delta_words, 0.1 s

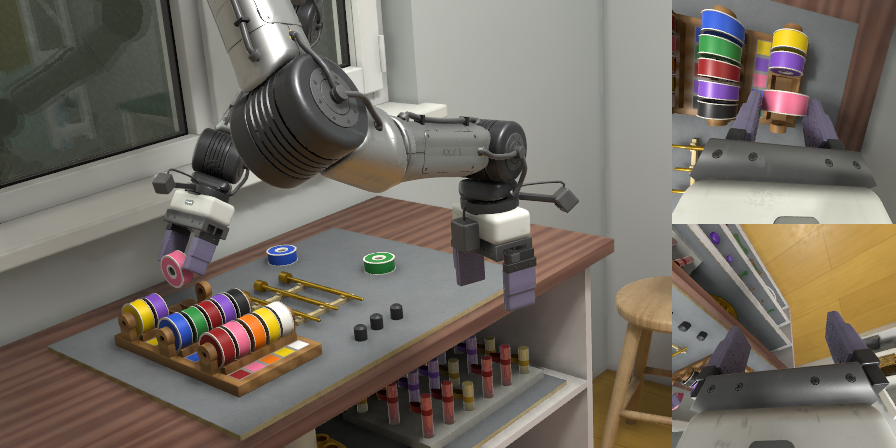R 150 481 1165, 0 100 -1, 44 -1 -90, 94. L -285 514 1452, -40 81 -42, -72 0 70, 53. Camera 628, -3 31 95, 100 10 0

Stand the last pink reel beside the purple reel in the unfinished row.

R right 0 L left 17 down 19 near 15 tipnear 3 tipleft 3 close 6
